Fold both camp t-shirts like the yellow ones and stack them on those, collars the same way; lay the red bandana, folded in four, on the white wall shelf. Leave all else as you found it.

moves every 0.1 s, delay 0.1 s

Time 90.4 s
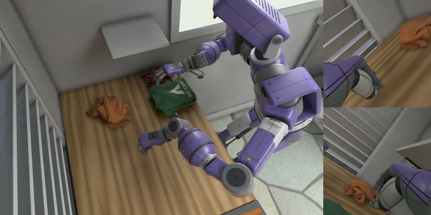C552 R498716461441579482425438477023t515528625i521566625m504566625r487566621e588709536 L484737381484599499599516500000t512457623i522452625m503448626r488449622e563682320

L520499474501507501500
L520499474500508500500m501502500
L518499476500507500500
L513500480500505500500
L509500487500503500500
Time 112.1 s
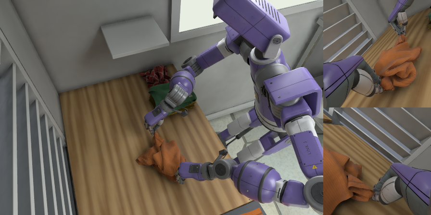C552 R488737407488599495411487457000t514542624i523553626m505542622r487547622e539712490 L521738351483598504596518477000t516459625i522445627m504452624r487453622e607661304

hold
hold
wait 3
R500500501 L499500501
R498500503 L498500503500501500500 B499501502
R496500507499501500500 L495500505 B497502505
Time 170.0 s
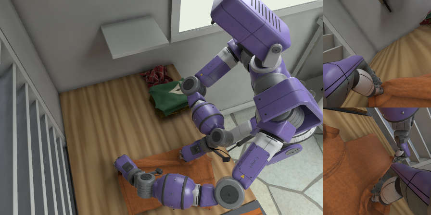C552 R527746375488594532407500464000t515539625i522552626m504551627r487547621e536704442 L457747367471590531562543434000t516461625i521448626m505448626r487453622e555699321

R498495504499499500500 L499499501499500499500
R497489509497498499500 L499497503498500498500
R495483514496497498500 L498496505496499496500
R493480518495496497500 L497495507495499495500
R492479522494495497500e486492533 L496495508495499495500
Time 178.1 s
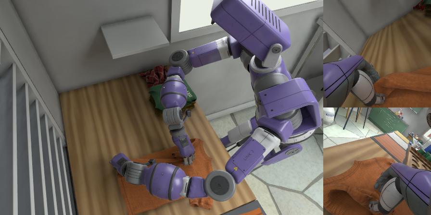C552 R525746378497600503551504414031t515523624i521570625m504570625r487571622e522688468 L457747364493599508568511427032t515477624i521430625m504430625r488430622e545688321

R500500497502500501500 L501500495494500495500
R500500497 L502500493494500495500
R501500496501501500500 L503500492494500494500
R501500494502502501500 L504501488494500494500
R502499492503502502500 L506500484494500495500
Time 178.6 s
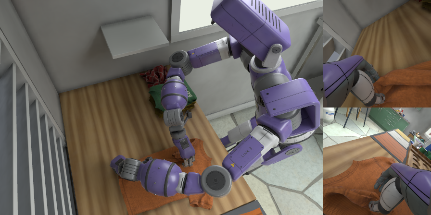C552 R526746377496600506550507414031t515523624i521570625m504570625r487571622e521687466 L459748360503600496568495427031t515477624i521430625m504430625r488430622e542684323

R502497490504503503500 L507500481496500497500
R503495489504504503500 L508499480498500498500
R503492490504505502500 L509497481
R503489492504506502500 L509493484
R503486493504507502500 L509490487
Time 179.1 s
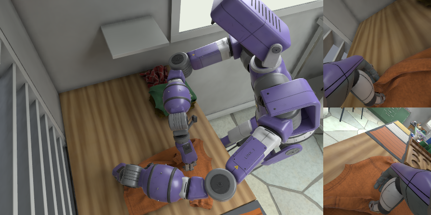C552 R527743371492599515542517411031t515523624i521570625m504570625r487571622e520683458 L464746349508599491568488428031t515477624i521430625m504430625r488430622e545682318

R503486495503508501500 L510487488
R503487496502507501500 L511485490501500501500
R503488497502507501500 L511482491502500502500
R503488498502506500500 L511481491503500503500e516490483
R502490499501506500500 L511481493504500503500
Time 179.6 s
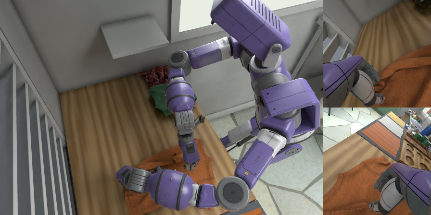C552 R528736370493598520530522407031t515523624i521570625m504570625r487571622e519679455 L469738344505600493568491427031t515477624i521430625m504430625r488430622e551679312

R502494500 L507488496
hold
R499500500
hold
hold
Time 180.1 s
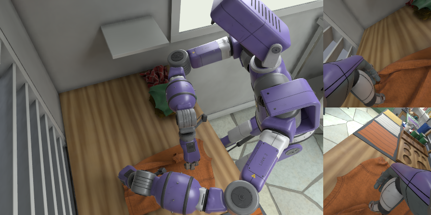C552 R529734370494598521527522406031t515523624i521570625m504570625r487571622e519677455 L471734342503600496568495427031t515477624i521430625m504430625r488430622e555677308

L499502503499500499500
L497504506
L495506508498500498500
L495508510497500497500
L495510511497500497500
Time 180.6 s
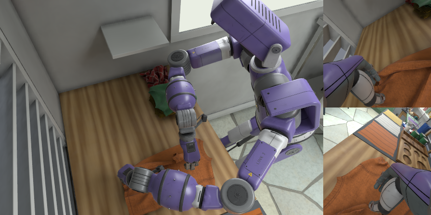C552 R529734370494598521527522406031t515523624i521570625m504570625r487571622e519677455 L470737346506600493568491427031t515477624i521430625m504430625r488430622e551678311

L496512510497500498500
L496513509498500498500
L497513507498500498500
L498513506498500498500
L498513505498500499500
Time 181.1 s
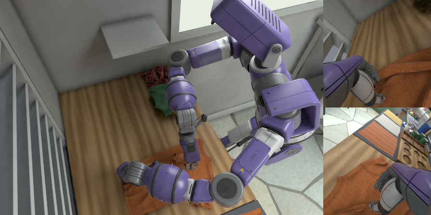C552 R529734370494598521527522406031t515523624i521570625m504570625r487571622e519677455 L468743350510599489568485428031t515477624i521430625m504430625r488430622e547680315

L498511504
L499508503499500499500
L499505502
L498502503
L496500506
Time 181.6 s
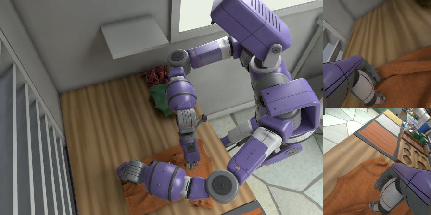C552 R529734370494598521527522406031t515523624i521570625m504570625r487571622e519677455 L467747351512598487567482428031t515477624i521430625m504430625r488430622e545682318

L495500508i500500501
L495500508
L496500508i500499501
L496500509m500499501
L495501508
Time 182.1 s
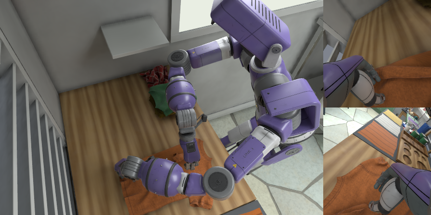C552 R529734370494598521527522406031t515523624i521570625m504570625r487571622e519677455 L465747356512598487567482428031t515477624i521431626m504430625r488430622e542682321

L495501508
L496500509
L496500509
L495501508i501498500
L495501508i501498499
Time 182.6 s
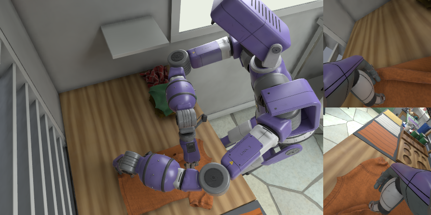C552 R529734370494598521527522406031t515523624i521570625m504570625r487571622e519677455 L462747361512598487567482428031t515477624i521431626m504430626r488430622e539682325

L495500508m501499500e495497506
L496500507i500498500
L497499504
L499496502501500501500
L500491501i499499500
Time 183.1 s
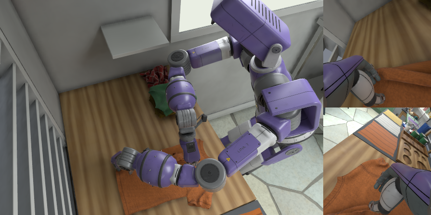C552 R529734370494598521527522406031t515523624i521570625m504570625r487571622e519677455 L460746364511599488567483428032t515477624i522429625m505430626r488430622e538682327

L501485499501500502500i499500500m499500500
L501480499502500502500i500501500
L504479497503500502500
L507480494503501502500
L510483491503501502500
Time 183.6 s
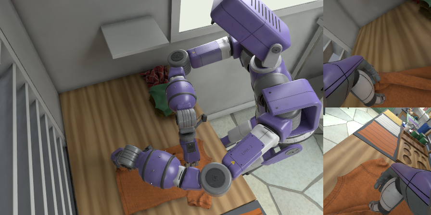C552 R529734370494598521527522406031t515523624i521570625m504570625r487571622e519677455 L462738363508599491568488427032t515477624i521430625m504429626r488430622e540679323

L513485489503501502500
L514488488502502502500
L514489488502502502500
L512492489
L509495492501501501500
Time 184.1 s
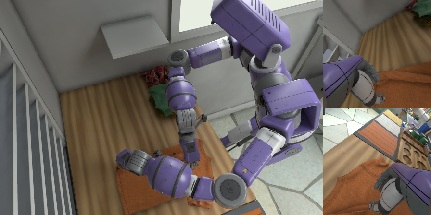C552 R529734370494598521527522406031t515523624i521570625m504570625r487571622e519677455 L468730357503600495566494425032t515477624i521430625m504429626r488430622e548677313

L505497496
hold
hold
hold
R500500500501500500500t500498500i500502500m500502500r500502500 L504499491501500500500t500502500i500498500m500499500r500498500
R500499500 L510497481e514494488
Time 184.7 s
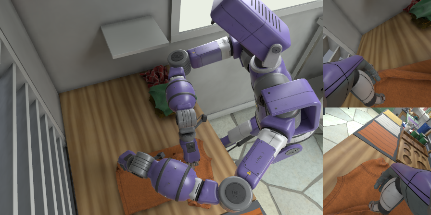C552 R529734370494598521527522406031t515523624i521570625m504570625r487571622e519677455 L470729355503600496566495425032t515477624i521430625m504429626r488430622e551676311

R500498499502502501500 L517495470501501501500e522492482
R499497498e499493496 L523494464502502501500e528492480
R498498498501503500500 L529495461502503501500
R497498499501504500500 L531496464502503501500
R496498499501505500500 L534497468501503501500
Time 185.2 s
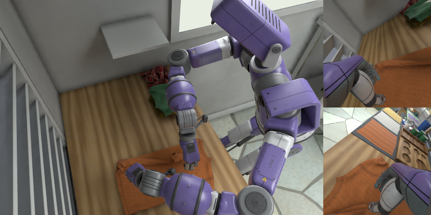C552 R528733369494597524523525406035t515522624i521571625m504572625r487573622e518675453 L482727338500600499563499422035t515478624i521428625m504428626r488428622e568672299

R494498498501507500500 L537497470501504501500
R491498496500508500500 L541499476501505500500
R487498495499509500500 L544501482500506499500
R482498492498510500500 L545504489500506499500
R476499489497511500500 L547505494500506499500
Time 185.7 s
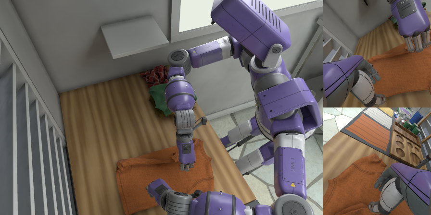C552 R524732368497597525511525404035t515522624i521571625m504572625r487573622e518675452 L501726325499600499557500418035t515478624i521428625m504428626r488428622e584666293

R472499487497511500500 L546506499500506499500
R468499485496512500500 L547508502500506500500
R467499485496512501500 L546509506501506500500
R468500485496511501500e503499488 L545509508501506499500
R474500488496509501500e502497489 L536507508500505499500e520487503
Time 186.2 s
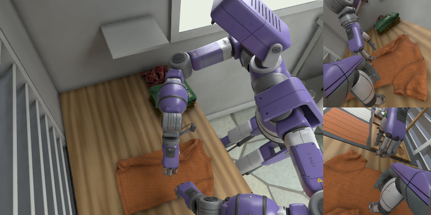C552 R509732360502598519490519402035t515522624i521571625m504572625r487573622e520676448 L527730325499600500547500412035t515478624i521428625m504428626r488428622e603653291

R481500491497507501500 L526506507500504499500
R490500496499504501500 L512503504
R497500498
L500500500
hold
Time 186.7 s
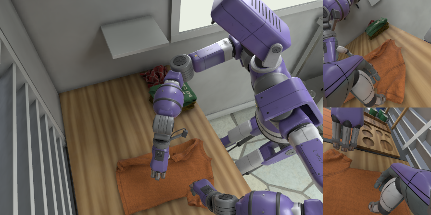C552 R500731356503599515479516403035t515522624i521571625m504572625r487573622e521675444 L538732328500600500542500409035t515478624i521428625m504428626r488428622e609649292

R500500501
R499500502 L499500501 B500500501
R499500503 L498500502 B500501502
R498500505500501500500 L497500504500501500500 B500502504
R497500506500502500500 L496500505 B500502506
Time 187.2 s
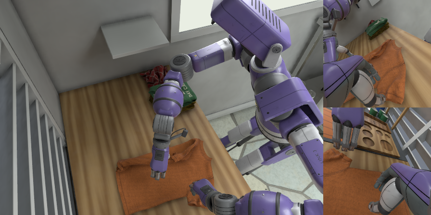C552 R500731356503599515479516403035t515522624i521571625m504572625r487573622e520675444 L538732328500600500542500409035t515478624i521428625m504428626r488428622e609649292

R497500508 L495500506500502500500 B500502508
R496500511500502500500 L494500509 B500503509
R495500513500502500500 L492500510500502500500 B500504511
R494500514500502500500 L492500510500503500500 B500504512
R494500515500503500500 L491500512500503500500 B500504514
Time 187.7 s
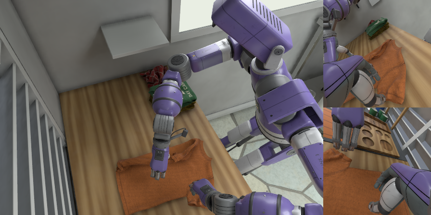C552 R500731356503599515479515403035t515522624i521571625m504572625r487573622e518675445 L538732328500600500542500409035t515478624i521428625m504428626r488428622e610652290

R493500518500504499500 L490500514500503501500 B500505515
R492500519500503499500 L489500515500503500500 B500506516
R492500520500503500500 L488500515500504500500 B500506518
R492501521500504500500e495497521 L487500516500504500500 B500506519
R491500523500504500500 L487500518500504500500 B499507520
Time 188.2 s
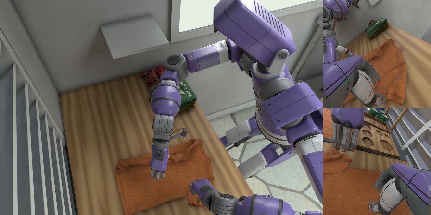C552 R500732357503599515479515403035t515522624i521571625m504572625r487573622e514675446 L538732328500600500542500409035t515478624i521428625m504428626r488428622e611659285

R490500524500504500500 L487500519500504500500 B499507521
R490499524500505500500 L487500518500504500500 B500507522
R490500526500505500500 L486500519500505500500 B500507522
R490500526500505500500 L484500520500505500500 B500508523
R490500526501504500500 L485500520500505500500 B500508523
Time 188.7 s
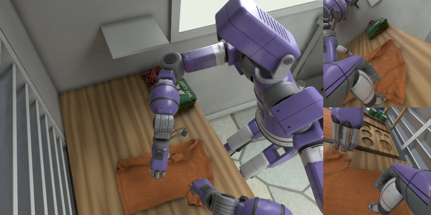C552 R500731357503599514478515403035t515522624i521571625m504572625r487573622e511675447 L538732328500600500542499409035t515478624i521428625m504428626r488428622e612665282

R490500527501504500500 L485500520501505501500 B500508524
R490501528500505500500 L484500521500505501500 B500508524
R489501528500505499500e500496526 L484500522500504500500 B500508524
R489500527500505499500 L485500521500504500500 B499508524
R489500527500505500500 L485500521500505500500 B499508524
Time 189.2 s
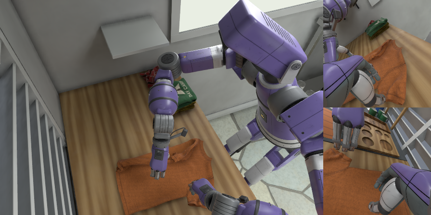C552 R500731357503599515479515403035t515522624i521571625m504572625r487573622e508674447 L538732328500600500542500409035t515478624i521428625m504428626r488428622e613673279

R490500528500505500500 L485500521500505500500 B500508524
R490500527500505500500 L485500520500505500500e475507504 B500508524
R489500526501505500500 L485500520500505500500 B500508524
R490500525501504500500 L486500520500505500500 B500508523
R491499524500504500500 L486500519500504500500 B500507521
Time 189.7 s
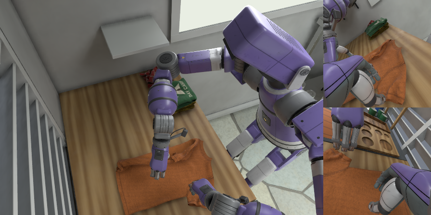C552 R500731357503599515479515404035t515522624i521571625m504572625r487573622e506674447 L538732328500600500542500409035t515478624i521428625m504428626r488428622e612679276

R491500524500504500500 L486500518500504500500 B500507520
R491500523500504500500e503495521 L487500517500504501500 B500506520
R491500522500504500500 L488500517500504500500 B499506519
R492500519500504500500 L490500515500503500500 B499506517
R493501518500503500500 L490500514500503500500 B500506516
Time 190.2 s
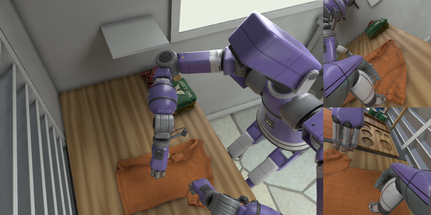C552 R500731357503599515478515404035t515522624i521571625m504572625r487573622e506672448 L538732328500600500542500409035t515478624i521428625m504428626r488428622e612682276

R494500516500503500500 L490500512500503500500 B500505515
R494500515 L491500511500503500500 B500504514
R495500514500502500500 L492499511 B500504512
R495500512500502500500 L494500510500502500500 B500504510
R496500510501502500500 L495500507 B500503509
